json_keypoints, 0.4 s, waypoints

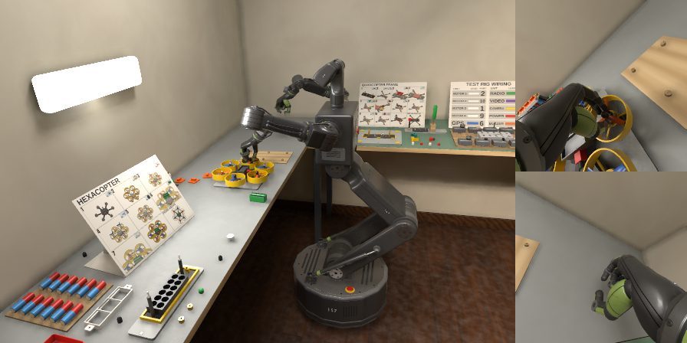R 399 -393 1009, 1 0 -100, 94 -34 1, 11, tips 17 29 106, 18 65 108, 6 44 74, -10 40 66, -21 39 59. L 465 39 883, 4 -1 -100, -99 12 -4, 17, tips 14 -31 125, 24 -63 125, 6 -63 126, -10 -40 65, -22 -39 56. Base. Camera -224 1730 1590, 33 -86 -39, -94 -33 -8
{"right": {"points": [398.0, -393.3, 1129.3, 384.8, -387.7, 1009.2, 413.6, -398.1, 1009.4], "thumb": [17.4, 28.9, 106.4], "index": [17.7, 65.0, 107.8], "middle": [5.8, 43.9, 73.8], "ring": [-9.7, 40.0, 66.0], "little": [-21.2, 38.7, 59.2]}, "left": {"points": [459.6, 39.9, 1003.0, 446.5, 41.2, 882.3, 483.0, 36.7, 883.9], "thumb": [14.3, -30.8, 124.5], "index": [23.8, -62.5, 125.3], "middle": [6.4, -62.8, 125.6], "ring": [-9.7, -40.0, 65.3], "little": [-21.6, -39.1, 56.2]}, "base": [0.0, 0.0, 0.000]}

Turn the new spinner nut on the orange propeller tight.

{"right": {"points": [397.9, -394.5, 1128.8, 384.8, -388.8, 1008.6, 413.5, -399.2, 1008.9], "thumb": [17.4, 28.7, 106.5], "index": [17.1, 64.6, 107.6], "middle": [5.7, 43.9, 73.2], "ring": [-9.7, 39.9, 65.7], "little": [-21.0, 38.7, 59.3]}, "left": {"points": [461.8, 29.7, 1001.6, 453.3, 22.2, 880.8, 478.3, 48.7, 882.9], "thumb": [15.0, -31.1, 124.3], "index": [23.9, -62.5, 125.4], "middle": [6.6, -62.4, 125.5], "ring": [-9.6, -39.9, 66.1], "little": [-21.2, -39.3, 59.2]}, "base": [0.1, 0.0, 0.000]}
